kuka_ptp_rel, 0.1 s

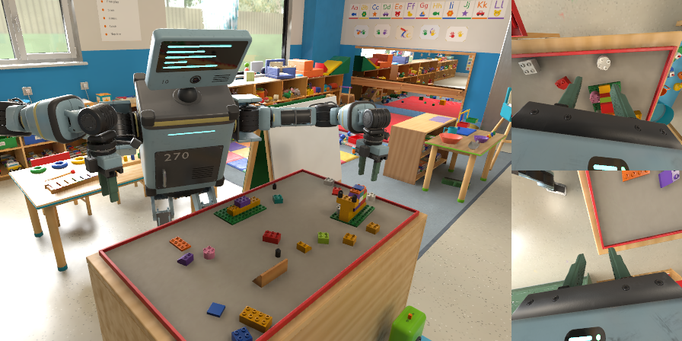R joints 151 58 -105 114 -71 94 -58, 449 -289 168, 1 0 -100, 92 39 1, 42. L joints 122 80 -81 86 90 -101 -78, 458 576 108, 0 0 -100, 99 12 0, 52. Torso joints 367. Base. Camera 1383 -243 598, -85 35 -38, 37 93 2

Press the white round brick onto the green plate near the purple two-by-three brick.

L: PTP_REL {A1 -1.47, A2 -0.04, A3 -0.43, A4 -1.47, A5 -0.20, A6 1.95, A7 -1.77}
